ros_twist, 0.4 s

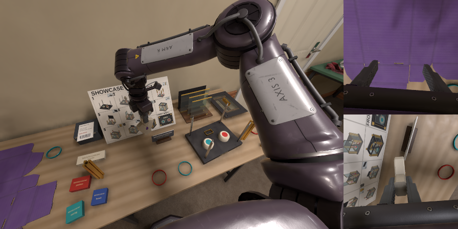R 549 -51 203, 0 0 -100, -94 -34 0, 19. L 478 590 106, 0 0 -100, 100 -6 0, 88. Base. Head -21 46. Camera 132 -26 641, 65 -25 -72, -36 -93 0

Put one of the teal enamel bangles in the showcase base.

right_twist: {linear: {x: -0.004, y: 0.004, z: 0.002}, angular: {x: 0.00, y: 0.00, z: 0.00}}
right_gripper: {position: 0.010}
left_twist: {linear: {x: -0.003, y: 0.003, z: -0.001}, angular: {x: 0.00, y: 0.00, z: 0.00}}
left_gripper: {position: 0.088}
cmd_vel: {linear: {x: 0.011, y: -0.009}, angular: {z: -0.057}}
head: {pan: 0.00, tilt: 0.00}
